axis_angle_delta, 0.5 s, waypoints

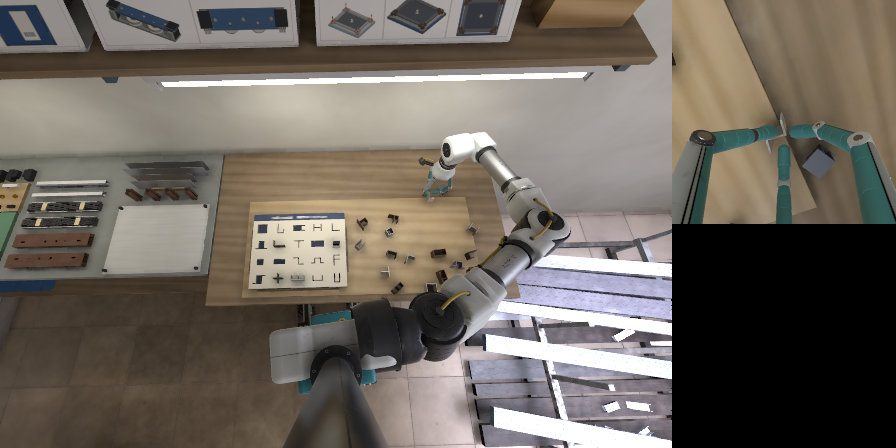R 532 -477 904, -1 0 -100, 51 -86 0, 17, tips 0 -15 199, 12 7 199, -13 8 199. Base. Camera 32 -20 1976, 36 -5 -93, -14 -99 -1

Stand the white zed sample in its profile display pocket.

position: 0.0 0.0 -1.8; rotation: -0.01 -1.00 0.00 0.4; gripper: 1.7; thumb: 0.0 0.0 -0.1; index: 0.0 0.0 0.0; middle: 0.0 0.0 0.0
base: 0.0 0.0 0.0
